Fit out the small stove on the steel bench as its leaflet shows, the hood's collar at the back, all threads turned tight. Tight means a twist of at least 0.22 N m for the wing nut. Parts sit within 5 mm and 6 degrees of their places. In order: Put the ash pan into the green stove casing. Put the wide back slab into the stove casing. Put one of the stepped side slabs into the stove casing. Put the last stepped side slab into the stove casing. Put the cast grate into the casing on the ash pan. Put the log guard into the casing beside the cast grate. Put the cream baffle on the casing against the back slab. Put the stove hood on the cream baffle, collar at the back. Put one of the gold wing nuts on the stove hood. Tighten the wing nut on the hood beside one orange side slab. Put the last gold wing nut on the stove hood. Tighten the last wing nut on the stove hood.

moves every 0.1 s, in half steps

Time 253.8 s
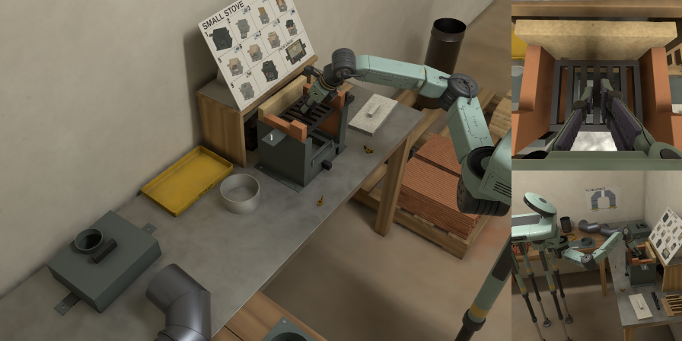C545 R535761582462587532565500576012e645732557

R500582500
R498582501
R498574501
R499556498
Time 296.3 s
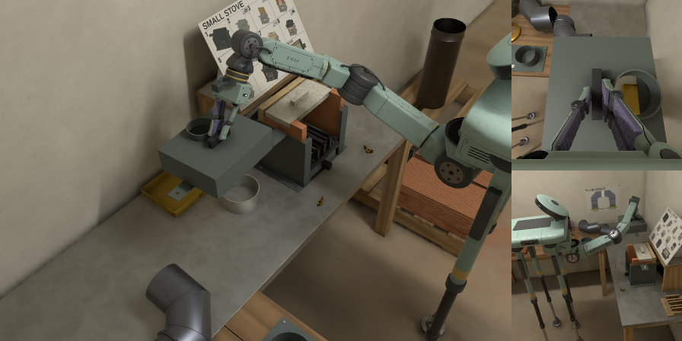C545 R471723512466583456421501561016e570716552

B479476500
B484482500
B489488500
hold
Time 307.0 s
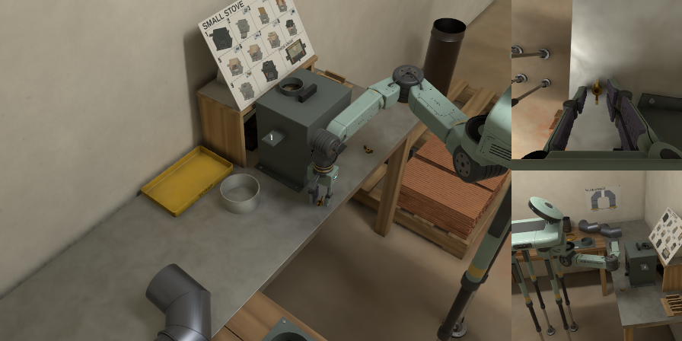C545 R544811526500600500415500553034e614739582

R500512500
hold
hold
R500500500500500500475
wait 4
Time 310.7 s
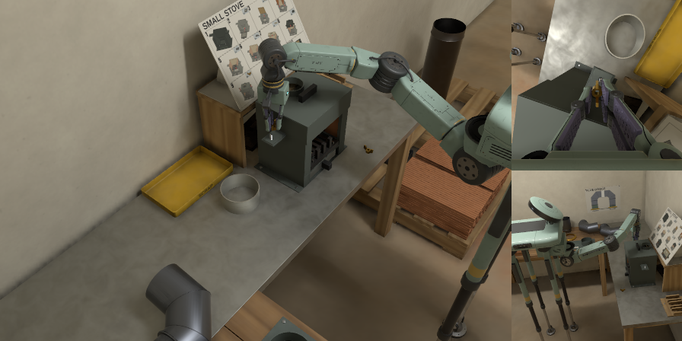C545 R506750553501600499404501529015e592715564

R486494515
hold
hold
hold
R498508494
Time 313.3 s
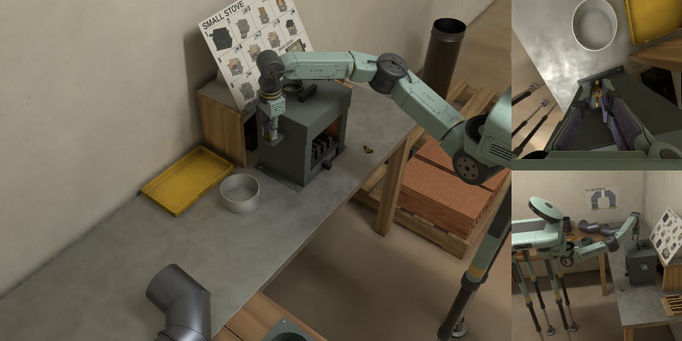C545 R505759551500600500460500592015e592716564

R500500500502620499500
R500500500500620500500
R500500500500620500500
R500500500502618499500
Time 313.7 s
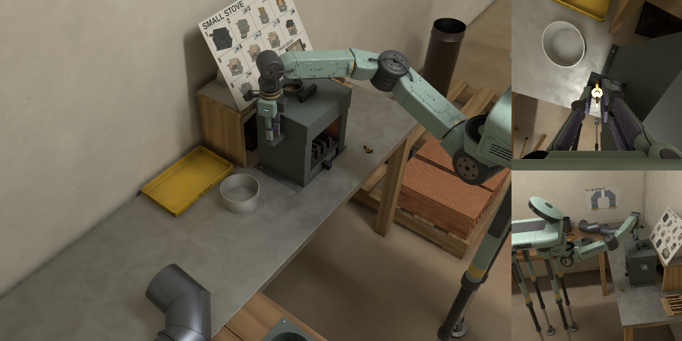C545 R504759551500600500544500590015e593713563

R500500500502620499500
R500500500500622500500
R500500500500620500500
R500500500502622499500
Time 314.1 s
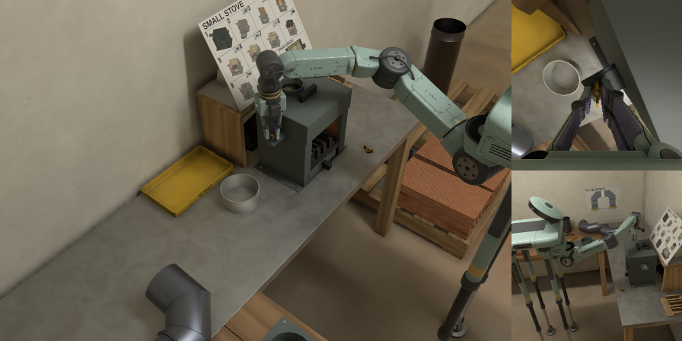C545 R504759551500600500597500524015e593710562

R500500500502618499500e501490494
R501500502500620500500
R501500502500618500500e500500500
R501500502500616500500
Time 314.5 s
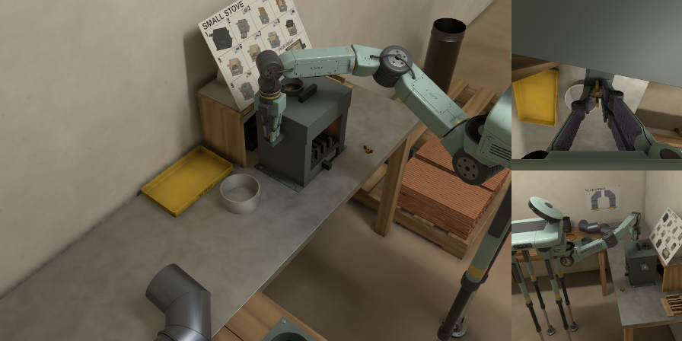C545 R504759551500600500581500442015e593708562

R500500500500598500500e500500500
R500500500502570499500
R500500500499540498500
hold
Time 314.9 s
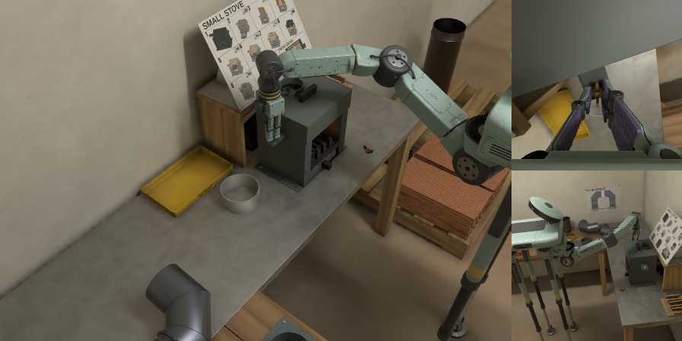C545 R504759551500600500549500413015e593708561

R502500499500502500500
hold
hold
R502500499500500500515
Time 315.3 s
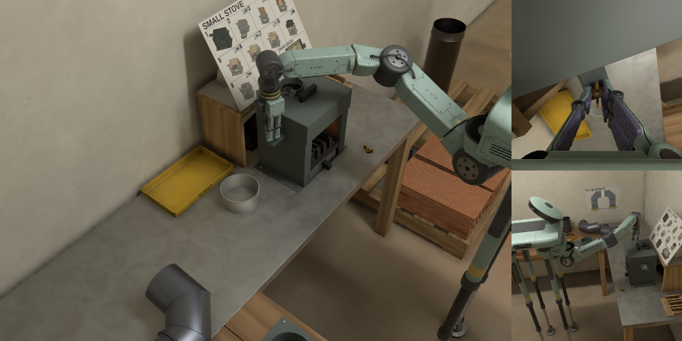C545 R504759551500600500549500413015e593708561

hold
hold
hold
hold
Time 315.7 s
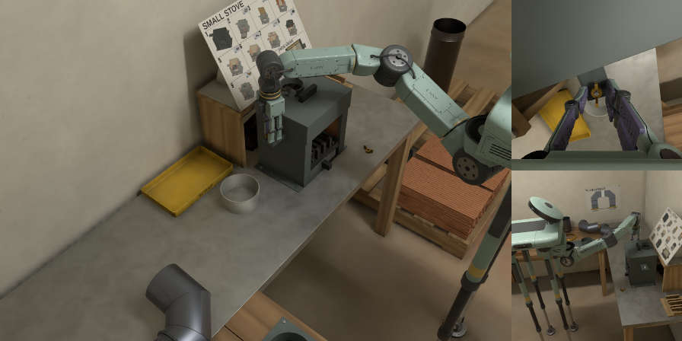C545 R504759551500600500549500413030e594708561

hold
R498498501500496500509
R498484501500476500500
R500470500500450500500
R502466499500418500500
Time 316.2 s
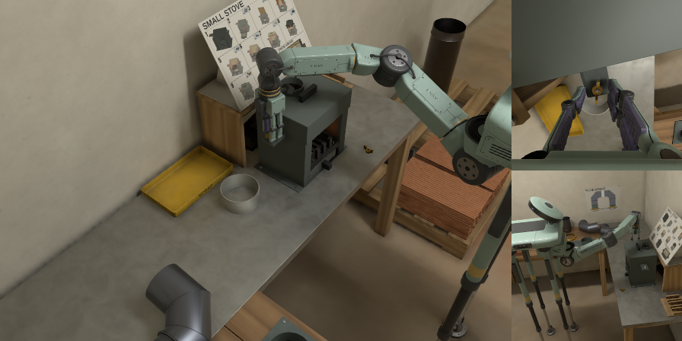C545 R504756551500600500564500423040e593707561

R500474500500394500500
R500486500500382500500
R499496498500382500500
R500500500500380500500
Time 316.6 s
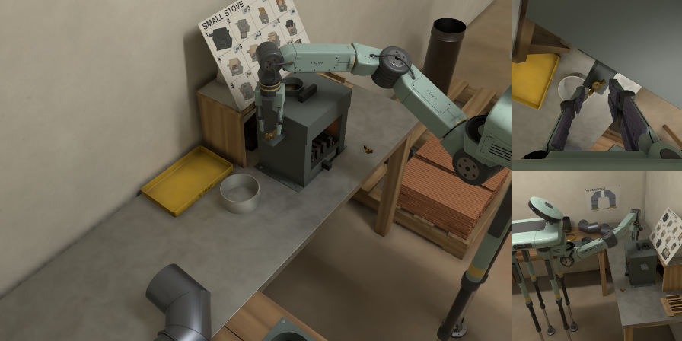C545 R504752551500600500600500491039e592709561

R502502499500380500500
R503500500500382500500
R501500502500380500500
R500500500500380500500
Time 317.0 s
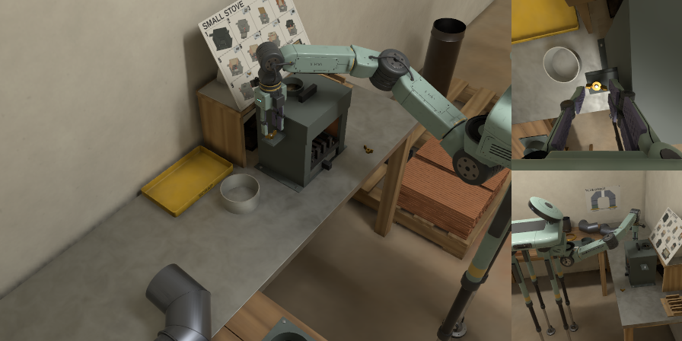C545 R504752551500600500571500570039e592712562

R500500500500380500500
R500500500500382500500
R500500500499382498500
R500500500500380500500
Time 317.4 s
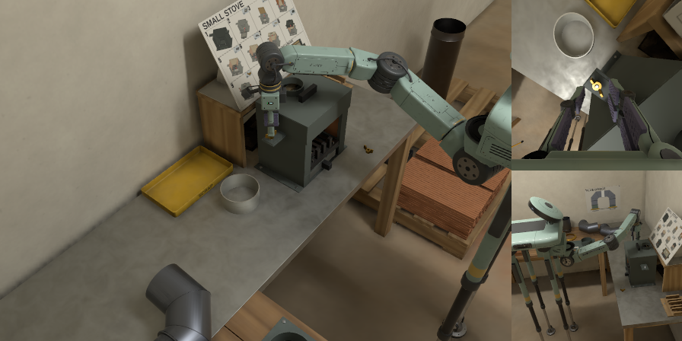C545 R504752551500600500494500600039e591714562

R500500500500378500500
R501500502500380500500
R500500500500380500500
R500502500500382500500
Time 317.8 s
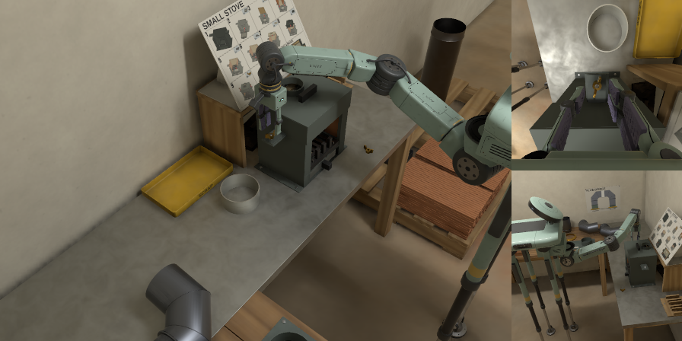C545 R505752551500600500419500559039e590716563

R500500500500382500500
R500500500499378498500
R498500501499382498500
R498502501500382500500e502494499
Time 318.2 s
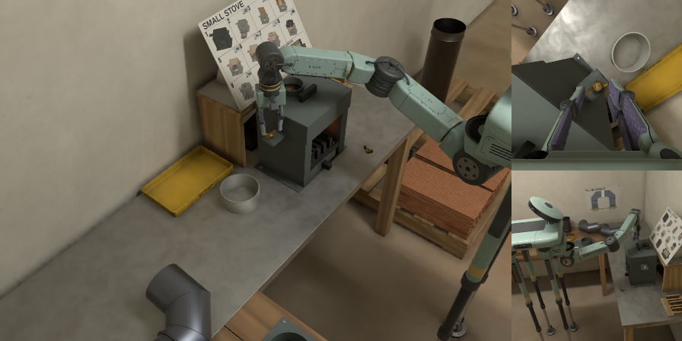C545 R504752551501600500403501477039e589718563

R500500500500382500500
R500502500500378500500
R497508500498386501500
R498524501498406501500
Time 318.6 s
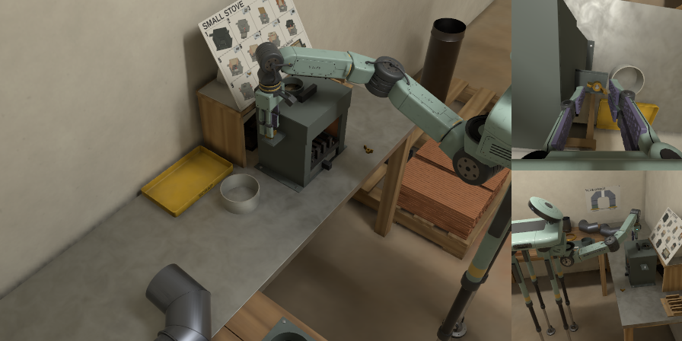C545 R504753551500600500453500412039e590718563

R500536500500430500487
R500532500500462500500
R500518500500486500474
hold
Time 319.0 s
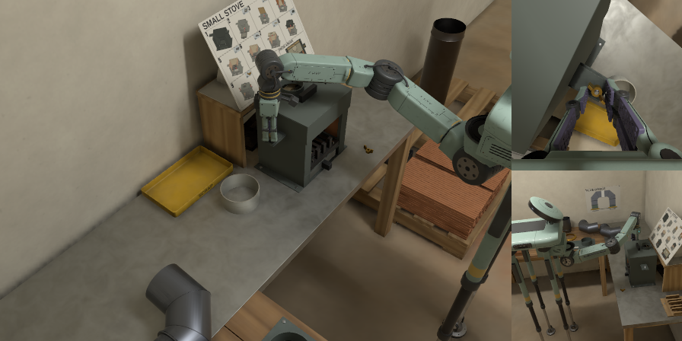C545 R504758551500600500485500401025e590722565

hold
hold
hold
hold
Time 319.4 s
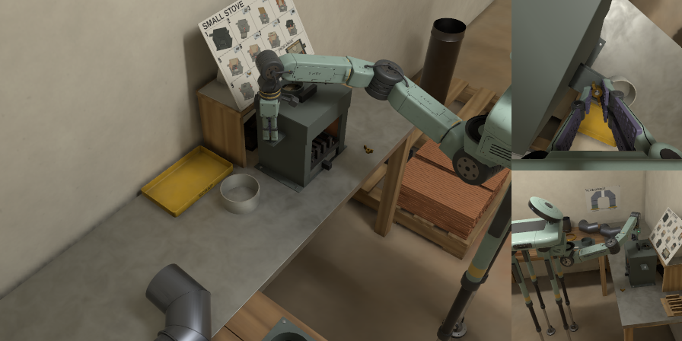C545 R504759551500600500485500401016e590722565

R500500500500506500495
R500500500500526500500
R500500500500550500500
R501500502500582500500
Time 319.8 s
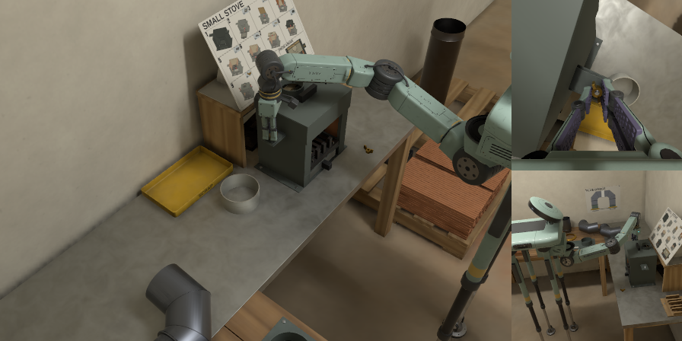C545 R504759551500600500467500405015e590722565

R501500502502606499500
R503500500502616499500
R502500499500620500500
R502500499500622500500
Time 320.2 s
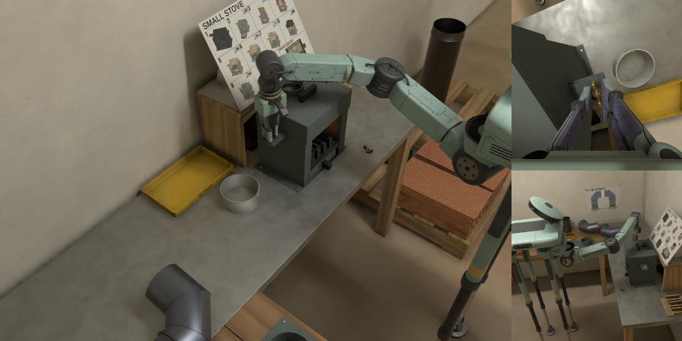C545 R504759551500600500409500458015e591720565

R502500499500622500500
R502500499500620500500
R502500499500618500500
R502500499500622500500
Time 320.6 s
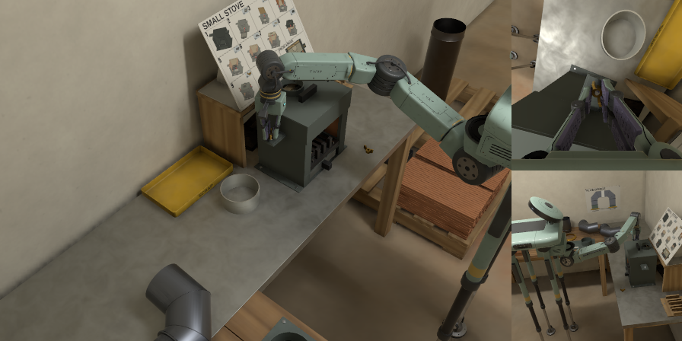C545 R504759551500600500410500543015e592718565

R502500499502620499500
R502500499502622499500
R502500499500622500500
R500500500500620500500
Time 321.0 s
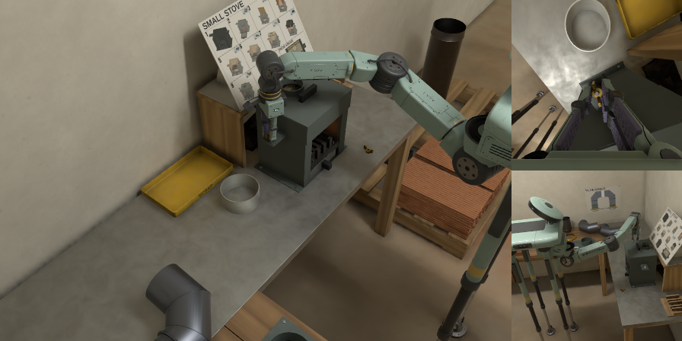C545 R504759551500600500474500597015e592715564

R500500500500622500500
R500500500502620499500
R500500500502622499500
R500500500500620500500
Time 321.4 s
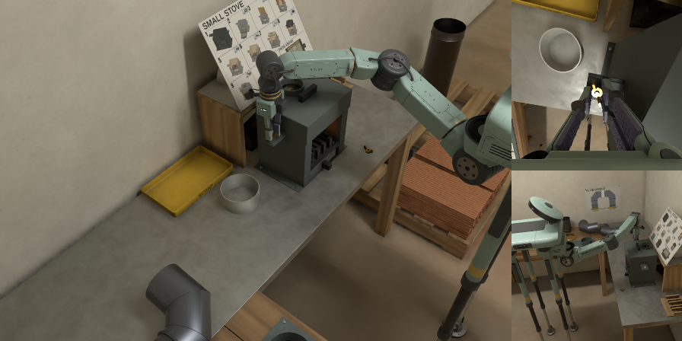C545 R504759551500600500558500582015e593712563

R500500500500620500500
R500500500500620500500
R500500500500622500500
R500500500502620499500e498498497
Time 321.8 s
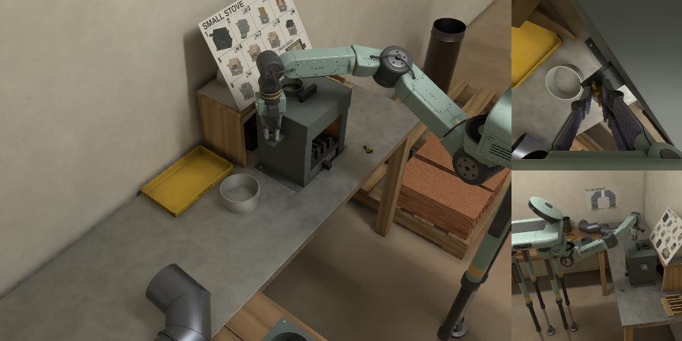C545 R504759551500600500600500509015e594708562

R500500500502620499500
R500500500500620500500
R500500500500618500500
R501500502500598500500
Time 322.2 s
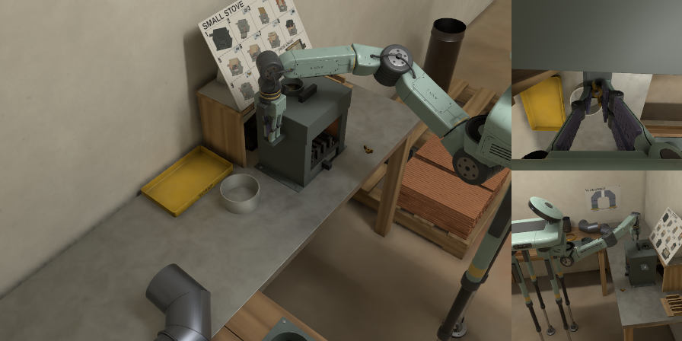C545 R504759551500600500571500430015e594707561

R500500500500570500500
R500500500500540500500
hold
hold
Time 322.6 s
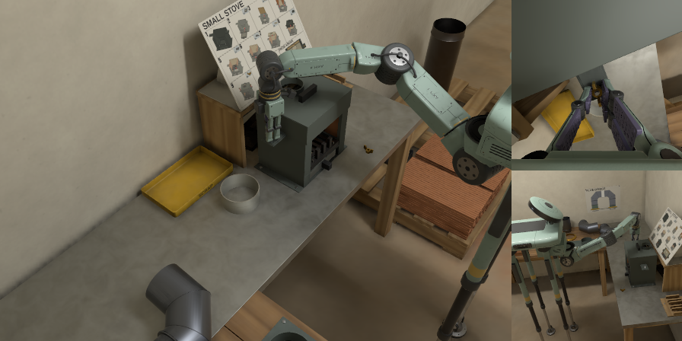C545 R504759551500600500544500410015e594705560

hold
R500500500500500500514
hold
hold
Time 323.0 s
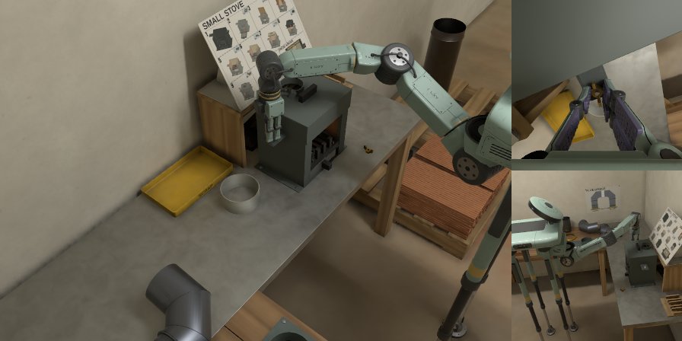C545 R504759551500600500544500410023e594705560

hold
hold
hold
R500492500500486500510
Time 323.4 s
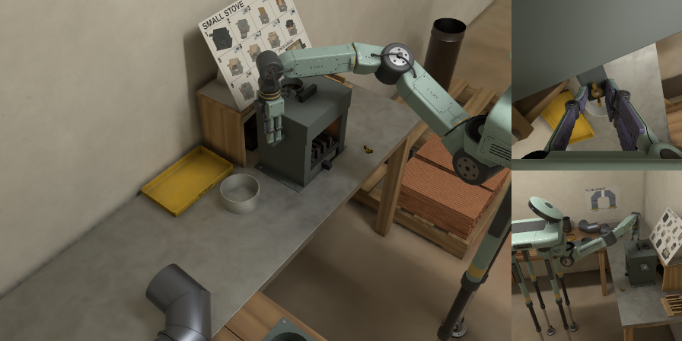C545 R504759551500600500545500411030e594705560

R500476500500462500500
R500466500500432500500
R502468499500402500500
R500482500499386498500
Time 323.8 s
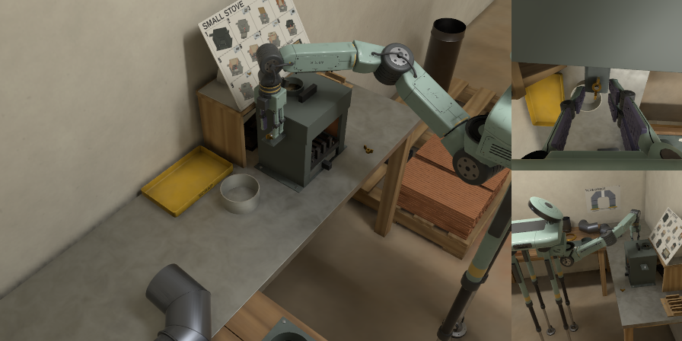C545 R504753551500600500586500449040e593705560

R500492500499378498500
R500498500500378500500
R502500499500376500500
R502500499500378500500
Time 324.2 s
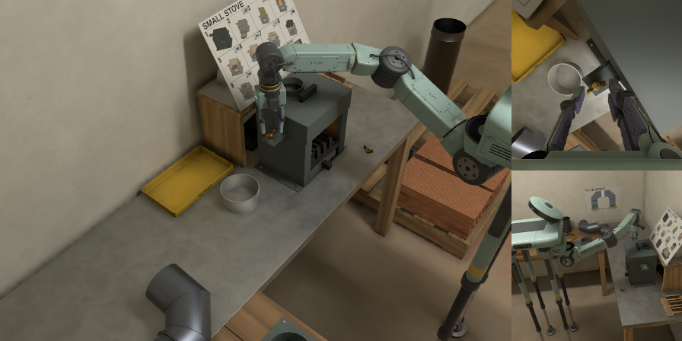C545 R504752551501600500594499534040e592708561

R500502500498378501500
R501502502498376501500
R500500500500378500500
R500500500500376500500
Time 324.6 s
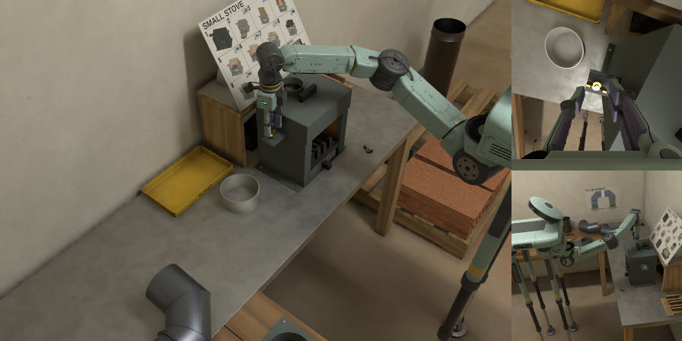C545 R504752551500600500532500595040e592712562

R500500500500376500500
R501500502500378500500
R500500500500378500500
R500500500500376500500
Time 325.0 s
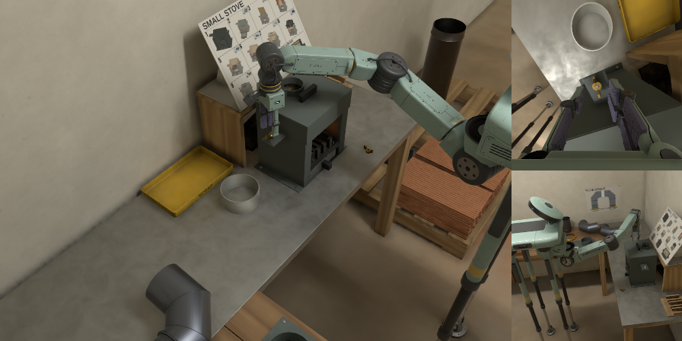C545 R504752551500600500446500584040e591714563

R500500500500376500500
R501500502500378500500
R500500500500376500500
R500500500500374500500
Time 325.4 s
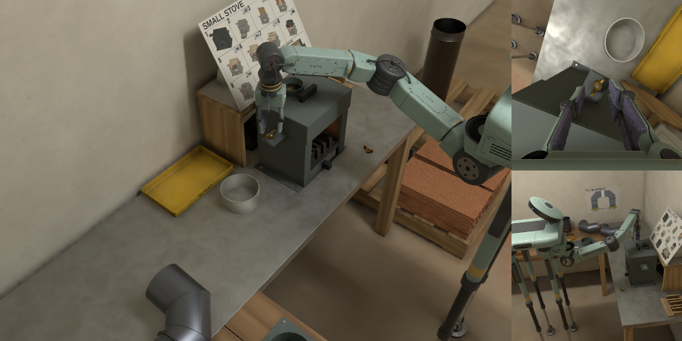C545 R505752551500600500401500511040e591716563

R498500501500378500500
R498500501500376500500
R500502500499378498500
R499502498500376500500e502496499
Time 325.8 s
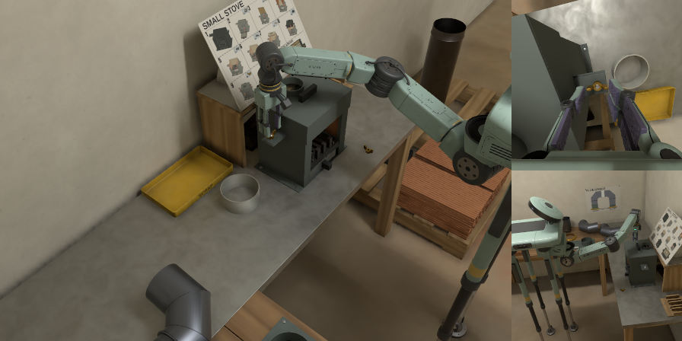C545 R504752551500600500429500430040e590718563

R499504498500374500500
R500514500500388500500
R500534500500414500500
R498538501500444500487
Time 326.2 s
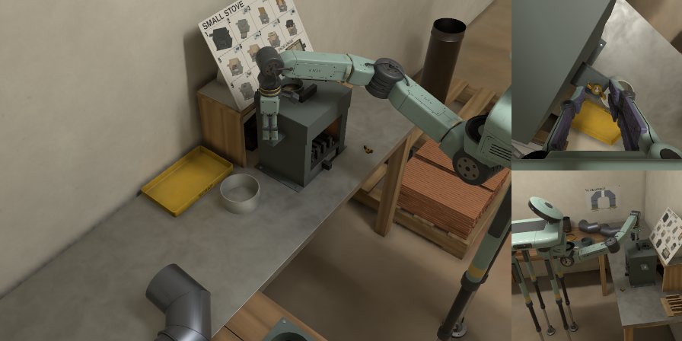C545 R504757551500600500494500400039e590720564

R500524500500476500500
R500510500500494500474
hold
hold
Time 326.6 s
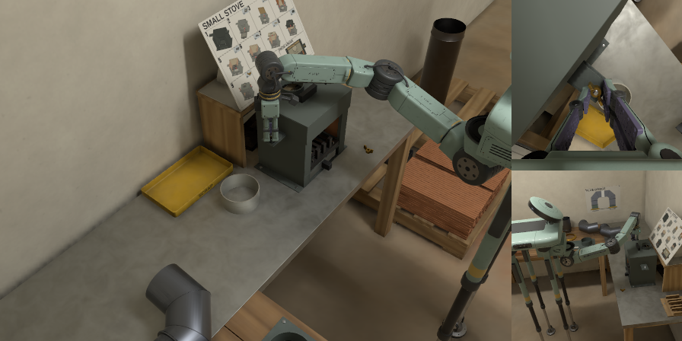C545 R504759551500600500500500400017e590722565

hold
hold
hold
R500500500500514500495
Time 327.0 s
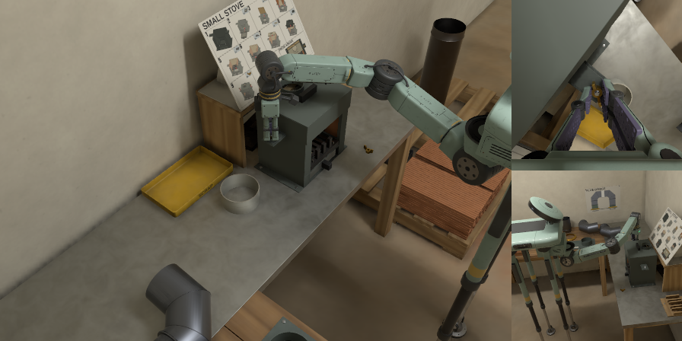C545 R504759551500600500499500400016e590722565

R500500500500538500500
R501500502500568500500
R501500502500598500500
R501500502500618500500
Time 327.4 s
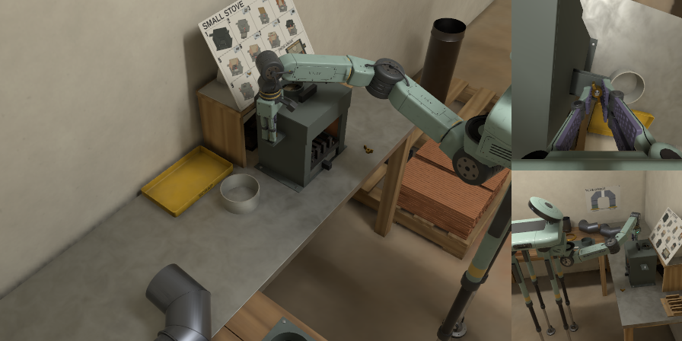C545 R504759551500600500446500416015e591721565

R503500500502626499500
R502500499502622499500
R502500499500624500500
R502500499500626500500
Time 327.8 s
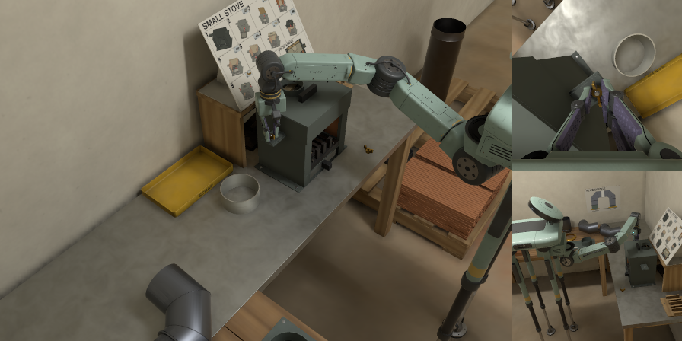C545 R504759551500600500401500490015e591719565

R502500499500622500500
R502500499500624500500
R502500499502624499500
R502500499502626499500
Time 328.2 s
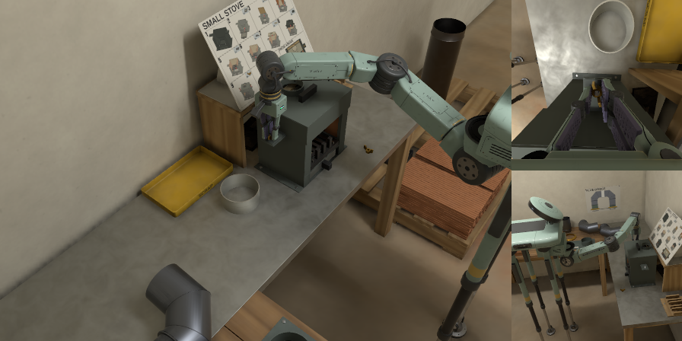C545 R504759551500600500430500572015e592716564

R502500499500626500500e504478495
R500500500500622500500
R500500500500624500500
R500500500500626500500
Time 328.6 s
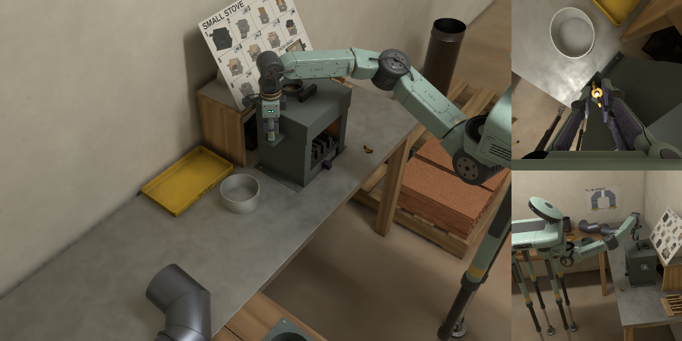C545 R504759551500600500513500599015e593712563

R500500500502622499500
R500500500502622499500
R500500500500624500500
R500500500500626500500e502496499
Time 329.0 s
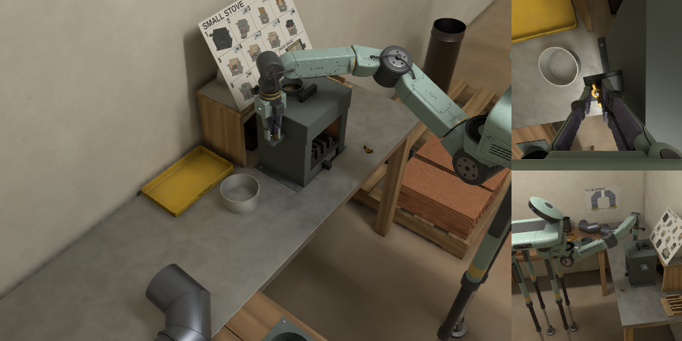C545 R504759551500600500585500552015e594709562

R500500500502622499500
R500500500502622499500
R500500500500626500500e498504501
R500500500500624500500
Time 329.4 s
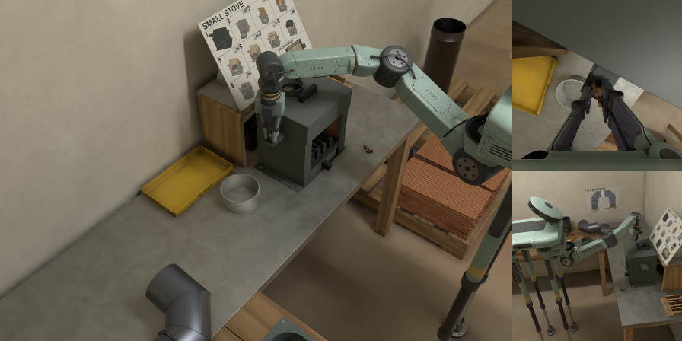C545 R504759551500600500594500466015e593708562

R500500500500624500500
R500500500500610500500
R500500500500588500500
R500500500500556500500
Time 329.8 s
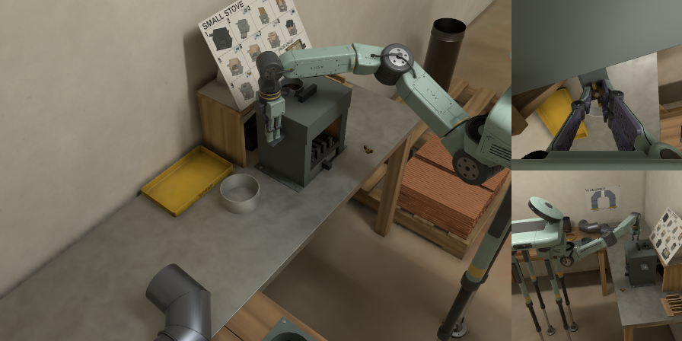C545 R504759551500600500549500413015e594706560

R500500500500526500500
hold
hold
R500500500500500500514
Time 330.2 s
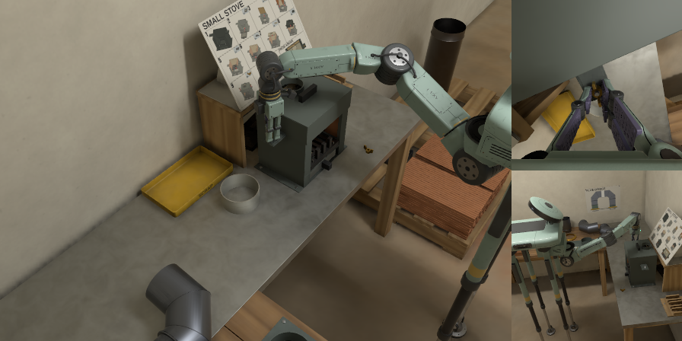C545 R504759551500600500543500410015e594705560

hold
hold
hold
hold
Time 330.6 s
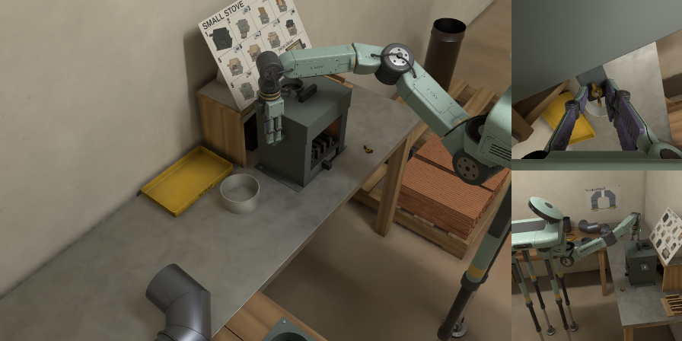C545 R504759551500600500543500410030e594705560

hold
R500498500500496500510
R500484500500474500500
R500468500500448500500
R500466500500416500500
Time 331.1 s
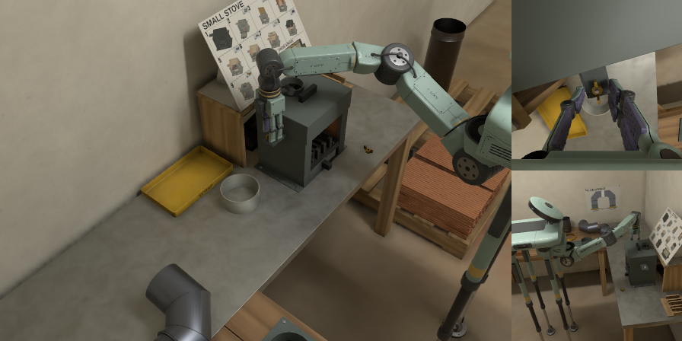C545 R504756551500600500559500419040e594705560

R502474499500392500500
R502488499499380498500
R500496500500376500500
R500500500500374500500
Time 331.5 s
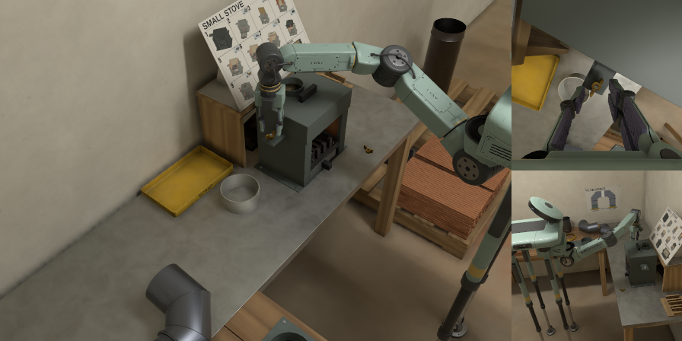C545 R504753551500600500599500490040e593707560

R500500500500378500500
R500500500500378500500
R502502499500374500500
R502500499500376500500
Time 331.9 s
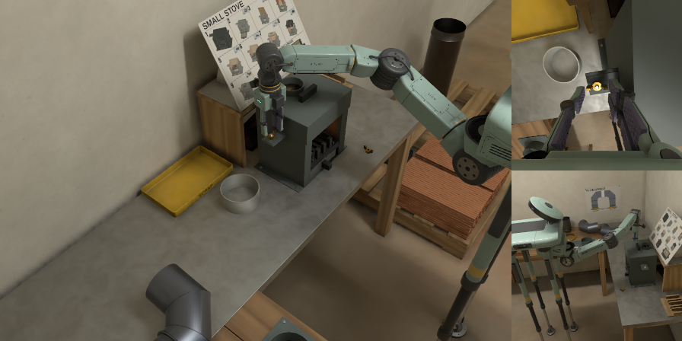C545 R504753551500600500570500571040e592711562

R500500500500376500500
R500500500500378500500
R501500502500378500500
R501500502499378498500
